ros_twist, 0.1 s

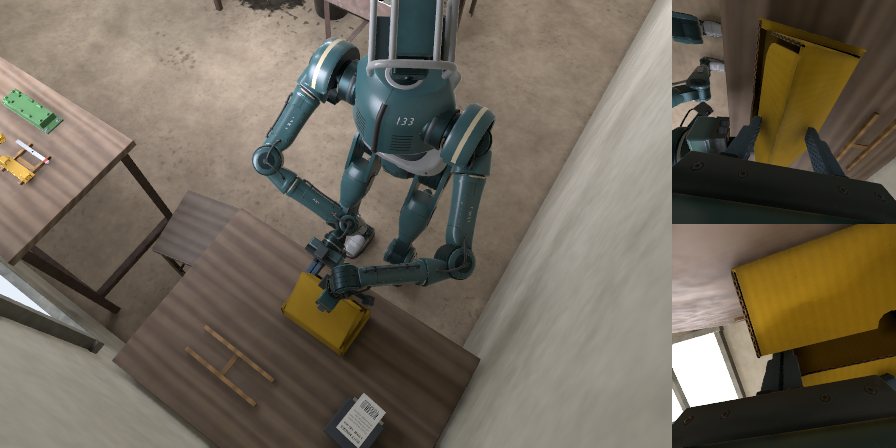R 525 7 894, 98 -5 -20, 6 100 4, 2. L 540 103 946, 7 -23 -97, 100 -1 7, 61. Base. Camera 830 361 2227, -34 -26 -90, -56 83 -2

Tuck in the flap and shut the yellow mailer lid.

right_twist: {linear: {x: -0.018, y: -0.013, z: 0.000}, angular: {x: -0.08, y: 0.04, z: 0.00}}
right_gripper: {position: 0.013}
left_twist: {linear: {x: 0.000, y: 0.000, z: 0.000}, angular: {x: 0.00, y: 0.00, z: 0.00}}
left_gripper: {position: 0.061}
cmd_vel: {linear: {x: 0.000, y: 0.000}, angular: {z: 0.00}}
